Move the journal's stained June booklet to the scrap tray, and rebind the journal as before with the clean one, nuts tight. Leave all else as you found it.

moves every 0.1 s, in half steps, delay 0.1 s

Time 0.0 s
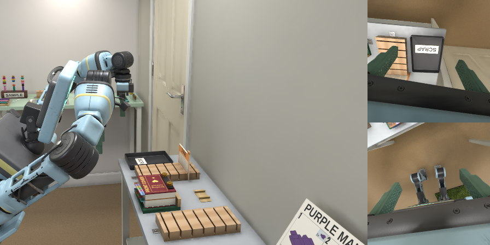C516 R436612562500600500514500401110e433594495 L440607660500600499487501599110e372580682

hold
R500498500 L500498500
R498490500e494486497 L498490500e498490498
R498482500e490474497 L498482500e494478497
R498472500e490468497 L498474500e495470495
R498468500e492466499 L498468500e495464495
R498462500e490460499 L500460500500500498500e493456495
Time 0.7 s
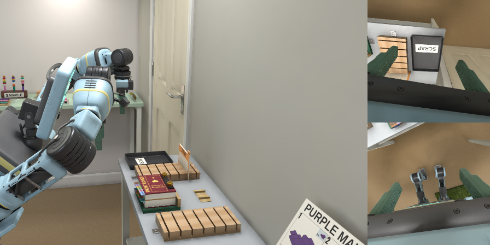C516 R435608562500600500514500401110e431590495 L440604660500600499487501599110e371576682

R500454500500500498500e490456501 L500452500e493452493
R500448500e489454505 L498448500e497450490
R500448500e489454505 L498448500e498452488
R500458500e490458501 L500458500e497456492
R500464500e492462499 L500464500e499458496
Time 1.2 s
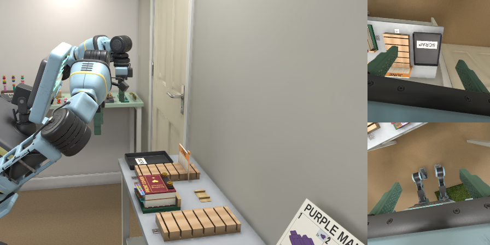C516 R435595562501600500514500401110e428578496 L439590660501600499487501599110e370563679

R500462500e492460499 L502462500e499458496
R500458500e492458501 L502458500e499456494
R502458500e492458501 L500458500e499456494
R502458500e490456501 L500458500e499458494
R500458500e490458501 L500456500e499458494
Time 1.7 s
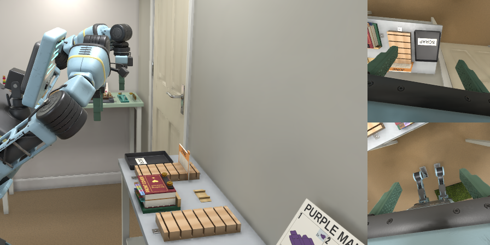C516 R435585562501600500514500401110e426566496 L439580660501600499487501599110e369551678

R500460500e492460501 L500460500e499460494
R500462500e492460501 L500462500e499462494
R500462500e492462501 L502462500e501464494
R500460500e494462501 L502462500e500464496
R502462500e494460501 L500462500e498462498
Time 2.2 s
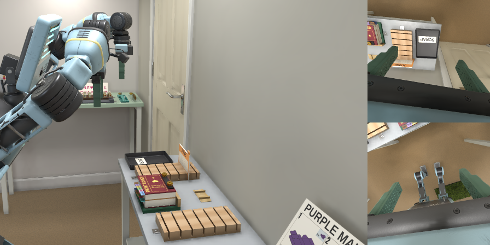C516 R435572562501600500514500401110e423555496 L439568660501600499487501599110e369541676

R500460500e492458501 L500460500e500462498
R500456500e492458503 L500456500e502464496
R500456500e492458503 L500458500e502466498
R500462500e492460501 L500462500e502466500
R500462500e494460501 L500460500e502466500
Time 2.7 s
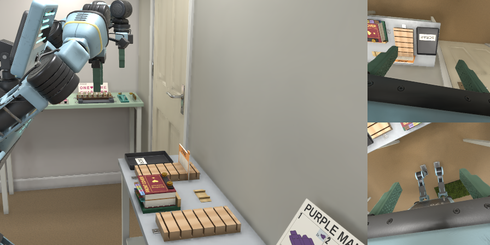C516 R435561562501600500514500401110e421544497 L439557660501600499487501599110e370531675

R500458500e494460501 L500458500e502464500
R500458500e492456501 L500458500e502462500
R500456500e492456501 L500456500e502462500
R500456500e492456501 L500456500e502462500
R500454500e492456501 L500454500e502462500
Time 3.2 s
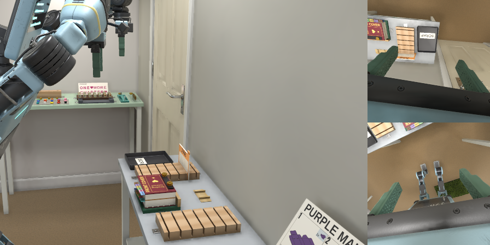C516 R435550562501600500514500401110e419532497 L439545660501600499487501599110e370521675

R500456500500500498500e492456501 L500456500e500462500
R500456500e492456501 L500456498e500462498
R500458500e492458501 L500460498e502464500
R502464500e492460501 L500466500e502466502
R502474500500500502500e492464499 L502474502e500468504
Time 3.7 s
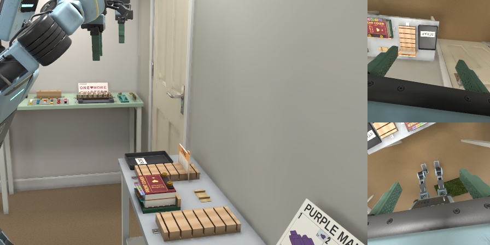C516 R435538562502600500514500401110e417520497 L439533660501600499487501599110e371510675

R502484500e494474499 L504484500e502478502
R504492500e498488500 L504492500e506490501
R504500499 L504502500500500502500e508502501
R502498500500500500500
hold
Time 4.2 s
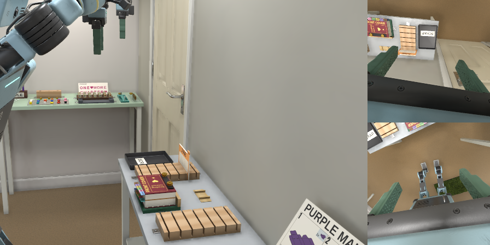C516 R436534562500600500514500401110e416515497 L440530660500600499487501599110e372506676

hold
hold
B501499500
B506495500
B514488499
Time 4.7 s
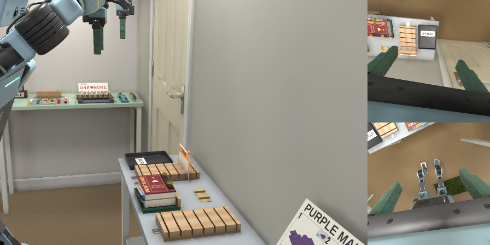C516 R436534562500600500513500401110e416515497 L440530660500600499487501599110e372506676

B524480499
B531474498
B536470498
B537469498
B536470498
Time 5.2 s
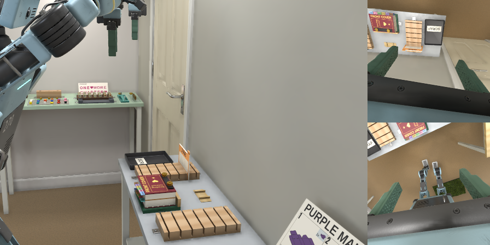C516 R451534552500600500513500401110e430515488 L456530650500600499487501599110e387506666

B531474498
R496498501 B524479499
B516487500
B506495500
hold
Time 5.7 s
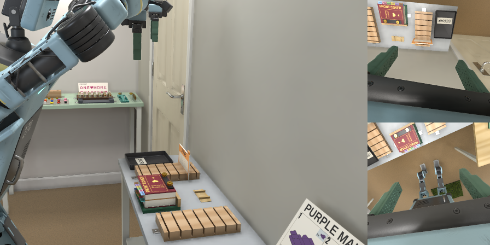C516 R468534540500600500513500401110e447515476 L474530638500600500488500599110e404506655

hold
hold
hold
hold
hold
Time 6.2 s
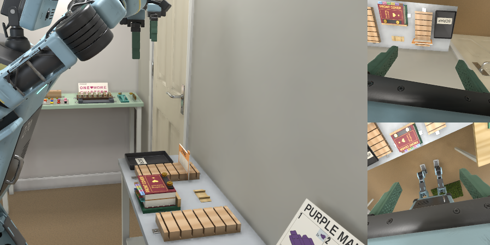C516 R467534541500600500513500401110e446515476 L472530639500600499488501599110e404506655

hold
R485500508504502502460e493492493
R472502515511506507460e488486486
R450502526518510514460e492492483
R433502538524514519460
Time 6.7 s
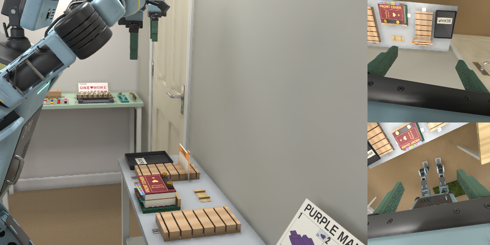C516 R464534543498600504511504401093e445513475 L473530639500600499488501599110e404506655

R428502545528516522460
R430508548528516522472 L500502500
R434512548527518524500
R440514547527518524500
R446514546527518524500
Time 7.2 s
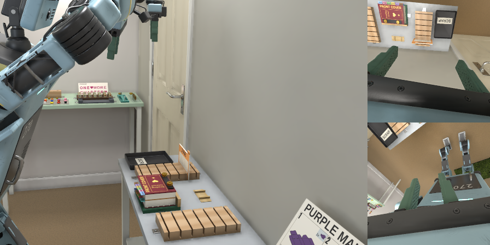C516 R448536553484595526496525403037e447517470 L473530639500600499488501599110e404506655

R448516546525518525500
R454520545525520525500
R458522545525520525500
R462524544523518525500
R469526540523518525500
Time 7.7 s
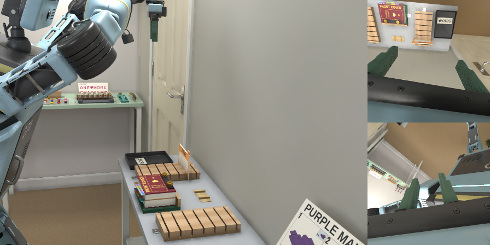C516 R432541567470579554469545416037e450524465 L473530639500600499488501599110e404506655

R473528539523520527500
R475530539521520527500 L498500502500500500460
R479530538521518527500 L489504511503500494460
R484532534521518527500 L477510525505498489460
R486534532521520527500 L456520547506496481500
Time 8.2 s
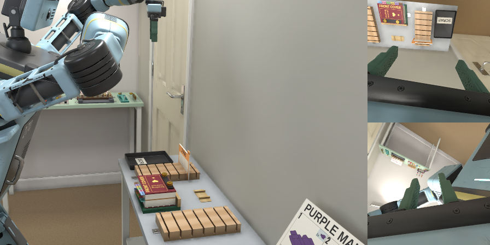C516 R425548577465560572446549432037e454533463 L472530639501600499488501599110e403506657

R488534533521520527500 L440528561510494471500
R492534533519520527500 L433536566506494467500
R494536530519518529500 L434542562502496466460
R499538526519518529500 L439550555498498466460
R501538522519520529500 L444558547494498465460
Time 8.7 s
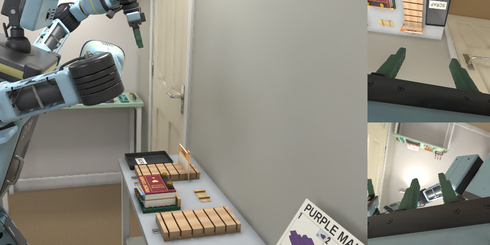C516 R422558587467533588421542455037e455538463 L457539654528596507482498598076e377517678

R503536521519520529500 L451562536488500466500
R507538521519520527500e501478544 L459566525482504468500
R512540520519520527500e515514544 L470570512477508471500
R514542516519520529500e523536541 L482572500475510475500
R513542512519520529500e524556537 L490574487472512478500e471644492
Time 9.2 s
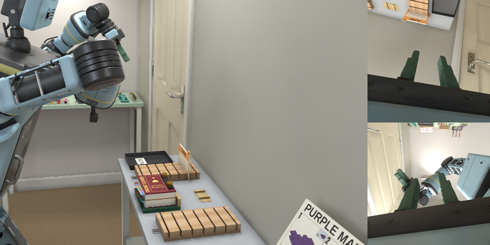C516 R423569593477510597406524476037e456533472 L445556663557582494486516598036e359557693

R513542512517520528500e524574533 L495576477470516482500
R511538511517520528500e520582531 L502574466469518486500
R515548510516520530500e519598527 L512584455469520492500
R517544508517520528500e514596520 L521580444470520496500
R516544504517518528500e506596517 L526580437472520500500
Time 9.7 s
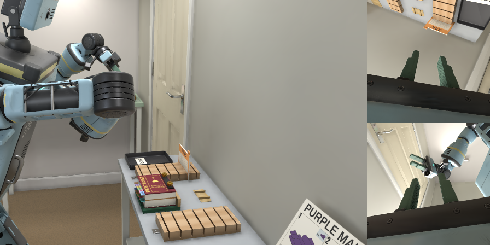C516 R426581596496490599400499496037e462553480 L444577656566567465505543590036e352590688

R516544502517518528500 L531576431475520505500
R518544502517520528500 L533572430481520508500
R516540502515518526500 L532562435491522505500
R514536500513516524500 L530552441500526500500
R512532498511514522500e487558508 L529546445506526497500
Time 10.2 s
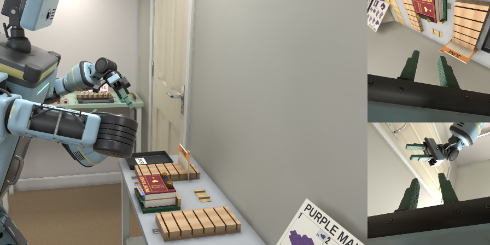C516 R431592597518477596405472511037e461579484 L453597637554559440519560578036e354594687

R512532498510514519500 L528542451510524497500e553480509
R514530498510512519500 L528538455510522497500e562524492
R514532498512514520500 L531538449512524498500e576560473
R517538494513516524500 L538546436516528498500e594568461
R519542492515518528500 L546548425520530499500
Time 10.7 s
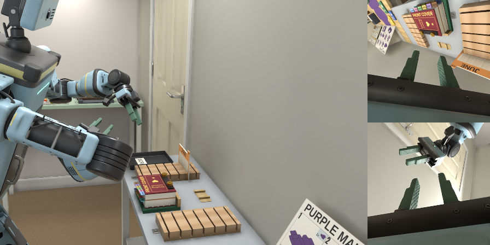C516 R435601597535472589414453519037e457594486 L461608623540563434539553575036e370596686

R523548491515520528500 L548548419524530499500
R522548489517522528500 L548546419526528501500
R520548488517522528500e465556508 L550544422530524506500
R520546488514520530500 L550542424531520508500
R522546487514520530500 L548538425533514508500
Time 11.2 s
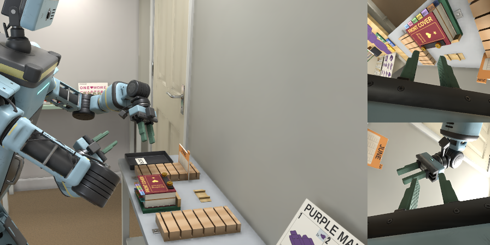C516 R441614594558472576434429525037e447611488 L474621601522578442559537572036e400607671

R522548483515522528500 L545534429535512510500e600478426
R520548482515522528500 L542528435537510509500e594468423
R520548482514520530500 L542524441537510509500e583468418
R520548482514520530500 L537522444535510508500e571468412
R521550480515522528500 L534520450535512506500
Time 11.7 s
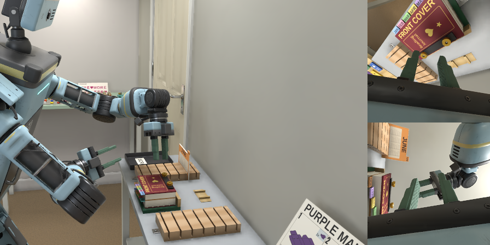C516 R447627590578482560462411523037e437623489 L486630582508595469565518573036e427601649

R519548478515522528500 L530518455535514506500
R519548478515522528500e469524504 L525516463532518506500
R519548478515522528500e473520505 L517516474522526503500
R519548478515522528500 L510514487514530502500
R515548478515520528500 L505508495506518501500
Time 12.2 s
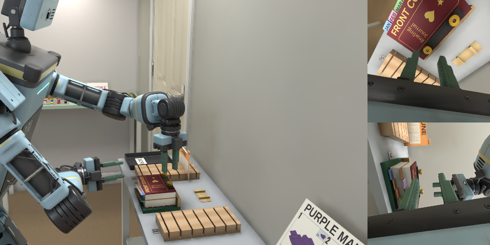C516 R453640584591498541491402515037e428630490 L493635571500600497577502564036e440593627

R515542478513518526500
R510532481510514519500
R507520489506510513500
hold
hold
